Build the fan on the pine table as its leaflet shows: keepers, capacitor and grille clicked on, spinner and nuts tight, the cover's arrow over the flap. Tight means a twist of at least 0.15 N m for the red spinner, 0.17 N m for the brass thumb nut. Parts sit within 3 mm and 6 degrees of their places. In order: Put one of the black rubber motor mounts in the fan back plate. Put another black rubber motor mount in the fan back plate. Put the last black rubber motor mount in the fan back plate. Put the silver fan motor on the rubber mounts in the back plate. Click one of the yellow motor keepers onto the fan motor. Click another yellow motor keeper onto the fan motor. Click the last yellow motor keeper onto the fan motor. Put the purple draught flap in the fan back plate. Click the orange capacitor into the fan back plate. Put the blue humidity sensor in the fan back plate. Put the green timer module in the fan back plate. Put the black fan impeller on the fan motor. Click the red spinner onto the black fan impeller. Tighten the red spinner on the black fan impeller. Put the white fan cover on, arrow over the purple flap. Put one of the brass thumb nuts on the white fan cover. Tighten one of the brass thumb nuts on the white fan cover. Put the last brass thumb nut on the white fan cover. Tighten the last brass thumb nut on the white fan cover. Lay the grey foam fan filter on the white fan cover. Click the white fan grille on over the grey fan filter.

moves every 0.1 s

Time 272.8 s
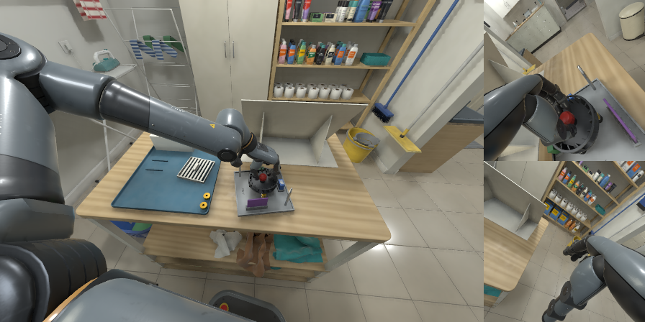C546 R623537282500600500525500597096t517487622i529606623m506607625r482607621e628560210 L519607335499600500401499485027t517476623i525433624m506432624r486457556e417521309 E515545

L500501499500471500500r500500501e484523501
L500500501500469499500i500499500m500498500r500501505e486532504
L500499502501465499500i500497501r500503506e493531506
L501500502501456500500r500502507
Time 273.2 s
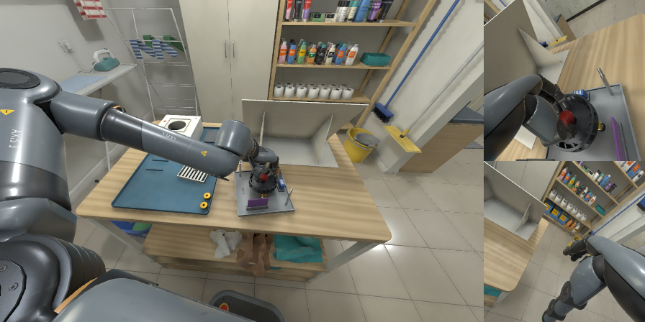C546 R623536282500600500525500597096t517487622i529606623m506607625r482607621e628559209 L519607335499600500419499442029t517476623i525432624m506430624r487458560e413532311 E515545

L502500501500450500500i500498501r500501505
L501500501500448500500i500499500r500500504e534506519
L500500501500447500500i500499500
L500500502500447500500e549500517
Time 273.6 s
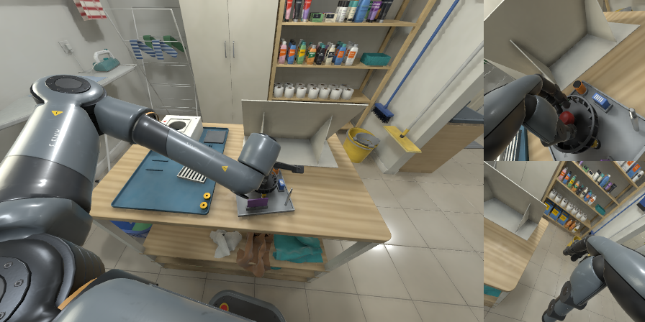C546 R623537282500600500525500597096t517487622i529606623m506607625r482607621e628560209 L519607336501600499493499400030t517476623i526430625m506430624r487460566e425536318 E515545

L500501501500447501500t500496500i500504500m500505500r500500501e551498514
L500500501500447502500e551499510
L500500500499453502500t500501500i500505500e542500506
L500500500499465502500i500505500m500504500e533491501
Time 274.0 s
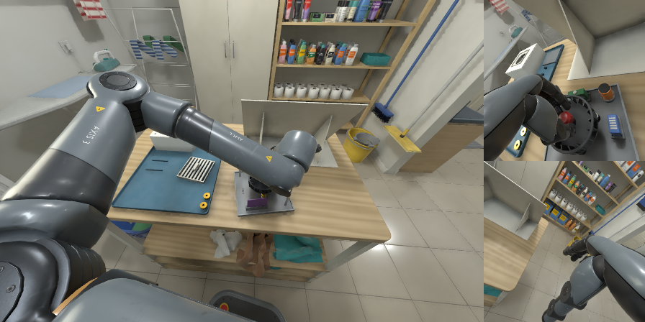C546 R623537282500600500525500597096t517487622i529606623m506607625r482607621e628560209 L519608337501600500561499421024t517475623i525434625m506435624r487460567e444537323 E515545

L499500500499478501500t500495499i500502499m500502499r500500499e522485498
L499500499500490501500t501483496i500506498m500507497r500500497
Lt502472492i499510496m500511495
Lt502476492r500500497
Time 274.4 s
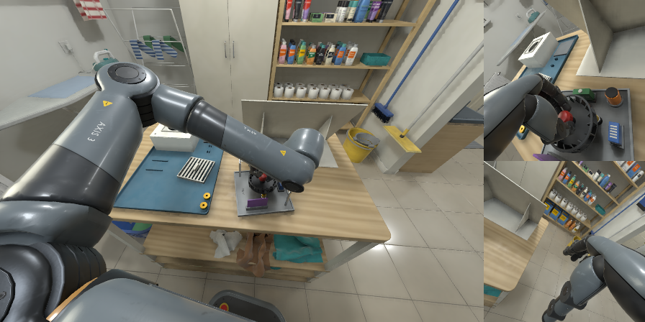C546 R623537282500600500525500597096t517487622i529606623m506607625r482607621e628560210 L519608336500600500572500430016t518470623i525439623m506436624r487460564e450533322 E515545

Lt502477492i499509497m500512495r500500497
Lt501481494i499507498m500511496r500500497
Lt502477491i499509497m500513494r500500497
L499500500500507500500t502475491r500500497
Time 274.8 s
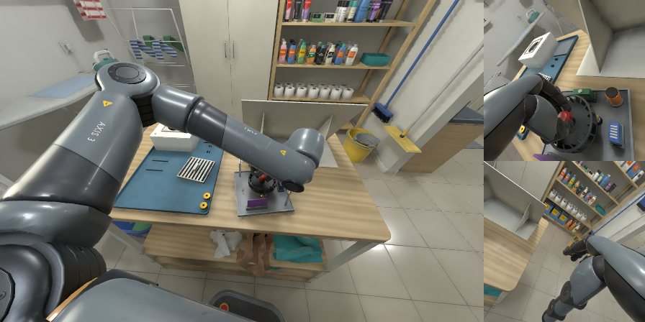C546 R623537282500600500525500597096t517487622i529606623m506607625r482607621e628560209 L519608336500600500572500430016t518470623i525439623m506436624r487460561e451533322 E515545

L499500500500516500500t501481494i500506498m500511496
L500499500500531499500t501483494m500510496r500499497e477493497
L500499500500545499500t501481494m500511496
L500499499501552499500t501479493i499507498m500512495e457493491
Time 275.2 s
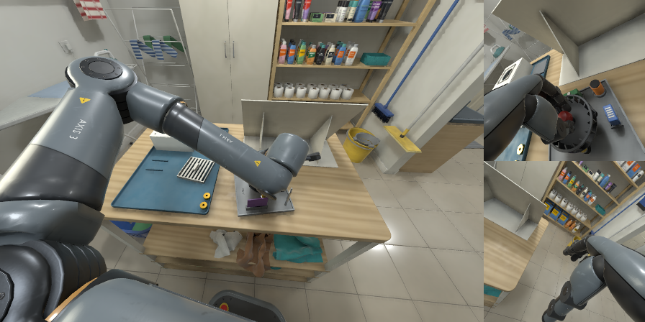C546 R623537282500600500525500597096t517487622i529606623m506607625r482607621e628560210 L519608336500600500535500406016t518470623i525439623m506436624r487459558e441531321 E515545

L500499499501553500500m500511495r500499499
L500499499500553500500t501480493e452498485
L500499500500553499500r500499499
L499499500501554499500e459498481
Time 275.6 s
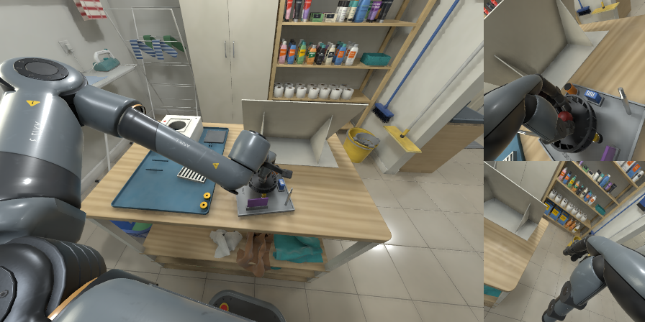C546 R623536282500600500525500597096t517487622i529606623m506607625r482607621e628559210 L520608335499600499458499409016t518471623i525440623m506437624r486458557e422530315 E515545

L499499500501553499500t501481494i500505498m500510496
L500499500500545499500e486486487
L500499500500537499500t500482494
L500499500500533499500t500481494e507477494
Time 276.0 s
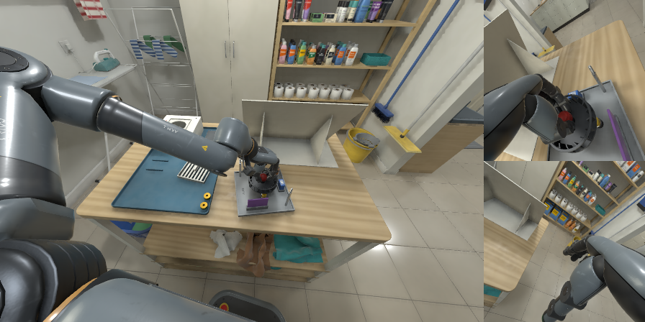C546 R623537282500600500525500597096t517487622i529606623m506607625r482607621e628560209 L519608335499600500410499456016t518470623i525440623m506437624r486457556e415525310 E515545

L500499501500530499500
L501499502500527499500e509493502
L501499501500526500500e500515507
L500499501500526500500e496529510
